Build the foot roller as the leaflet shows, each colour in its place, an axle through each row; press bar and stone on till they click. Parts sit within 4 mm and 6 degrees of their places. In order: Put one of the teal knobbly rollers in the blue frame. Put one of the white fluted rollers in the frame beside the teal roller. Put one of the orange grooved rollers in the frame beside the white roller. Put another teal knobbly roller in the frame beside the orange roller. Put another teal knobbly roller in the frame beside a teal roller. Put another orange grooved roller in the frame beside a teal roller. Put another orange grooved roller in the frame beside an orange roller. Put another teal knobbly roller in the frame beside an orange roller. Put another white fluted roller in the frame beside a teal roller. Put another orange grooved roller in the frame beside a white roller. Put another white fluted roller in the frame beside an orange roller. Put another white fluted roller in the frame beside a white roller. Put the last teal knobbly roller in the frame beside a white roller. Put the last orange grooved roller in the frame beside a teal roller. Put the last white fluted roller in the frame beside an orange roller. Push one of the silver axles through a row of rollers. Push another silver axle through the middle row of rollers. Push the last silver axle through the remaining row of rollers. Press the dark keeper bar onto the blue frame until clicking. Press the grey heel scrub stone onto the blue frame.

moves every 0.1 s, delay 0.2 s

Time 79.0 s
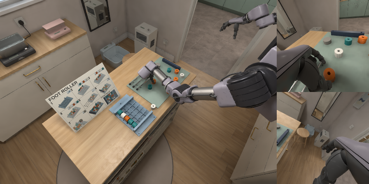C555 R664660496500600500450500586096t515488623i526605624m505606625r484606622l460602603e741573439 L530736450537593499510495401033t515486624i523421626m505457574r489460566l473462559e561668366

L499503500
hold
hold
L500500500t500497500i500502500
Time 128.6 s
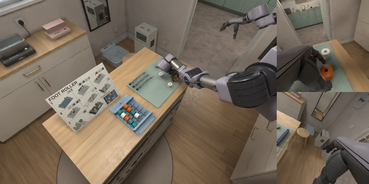C555 R665660496500600500450500586096t515488623i526605624m505606625r484606622l460602603e741573439 L578740456528593475443495418033t515487624i523421626m505457574r489460566l473462560e577657386

Lt500489500i499510500
Lt500499500i500502500
Lt500494499i499506499m500500499r500500499l500500499
Lt500491498i499510497m500500497r500500497l500500497
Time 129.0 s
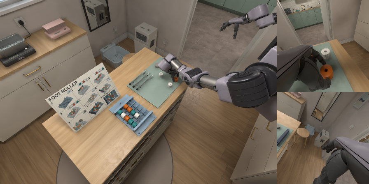C555 R665660496500600500450500586096t515488623i526605624m505606625r484606622l460602603e741573439 L578740456528593475443495418020t515478624i523430626m505457574r489460566l473462560e577657386

Lt501489498i499511497
Lt501489498m500500497r500500497l500500497
Lm500500497r500500497l500500498
Lt502490498m500500497l500500498
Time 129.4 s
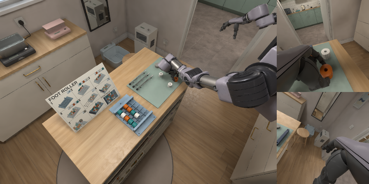C555 R665660496500600500450500586096t515488623i526605624m505606625r484606622l460602603e741573439 L578740456528593475443495418018t514477624i522432625m505457571r489460563l473462557e577657386

Li499510498m500500497r500500497l500500498
hold
L500499500m500500497r500499497l500499498
L500494500
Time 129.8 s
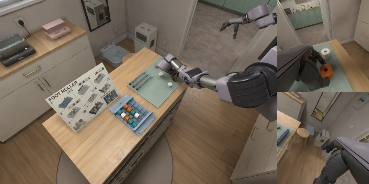C555 R665660496500600500450500586096t515488623i526605624m505606625r484606622l460602603e741573439 L578740456528593475443495418018t514477624i522432625m505457567r489460559l473462554e577657386

L499488500
L493482499m500499498r500499499l500499499
L483479496502500502500
L469485492507500509500
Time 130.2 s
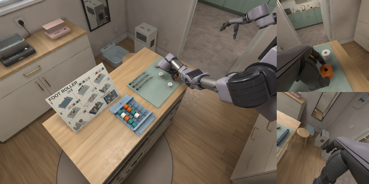C555 R665660496500600500450500586096t515488623i526605624m505606625r484606622l460602603e741573439 L578736456528593475443495418018t514477624i522432625m505457565r488459557l473461553e579660383

L459494487513500515500t503490498m500499499r500499499l500499499
L453499483517500519500
L451500477519500521500
L462501465519500521500
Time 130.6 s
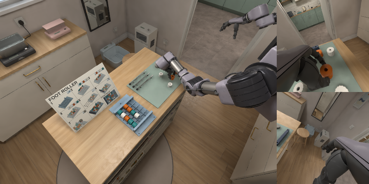C555 R665660496500600500450500586096t515488623i526605624m505606625r484606622l460602603e741573439 L564731453514598487444497417018t515477624i522432625m505455563r488457556l472460551e582670371

L471502453519499521500
L479503448518499521500
L480502451517500520500
L481502454515500517500
